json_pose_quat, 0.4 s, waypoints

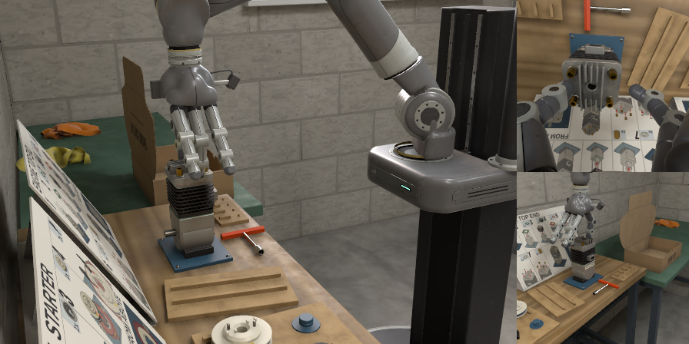R 643 69 1050, 1 2 -100, -1 100 2, 75, tips 0 -51 176, 30 125 157, 0 47 178, -30 124 157. Base. Camera 897 1036 1364, -35 -88 -33, -92 38 -2
{"arm": {"position": [0.643, 0.069, 1.050], "rotation": [0.003, -0.007, 1.000, 0.008], "gripper": 0.075, "thumb": [0.000, -0.051, 0.176], "index": [0.030, 0.125, 0.157], "middle": [0.000, 0.047, 0.178], "ring": [-0.030, 0.124, 0.157]}, "base": [0.000, 0.000, 0.000]}

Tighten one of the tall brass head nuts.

{"arm": {"position": [0.595, 0.040, 1.050], "rotation": [0.000, -0.005, 1.000, 0.008], "gripper": 0.074, "thumb": [0.000, -0.048, 0.176], "middle": [0.000, 0.048, 0.178]}}
